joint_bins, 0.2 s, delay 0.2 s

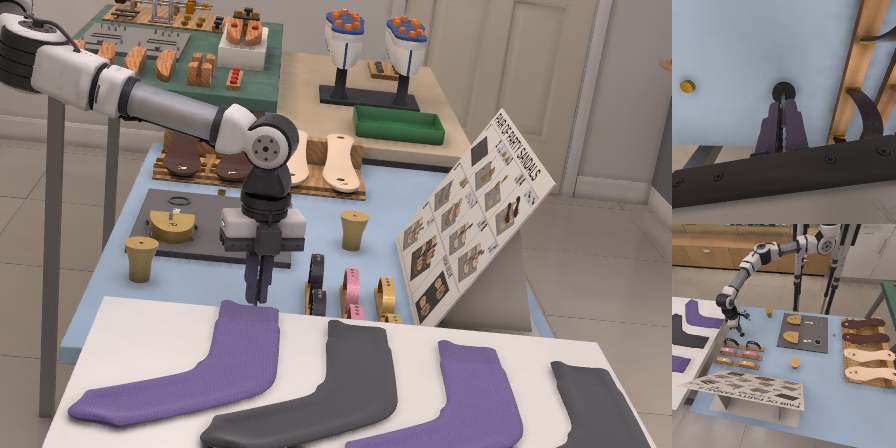R joints 74 88 -99 63 -88 81 -116, 714 -438 56, 0 1 -100, 97 25 0, 6. Torso joints 596. Base. Camera 703 -1860 687, 7 94 -34, 99 -3 12

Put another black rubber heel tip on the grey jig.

129 131 130 130 130 131 129 0 128 128 128 128
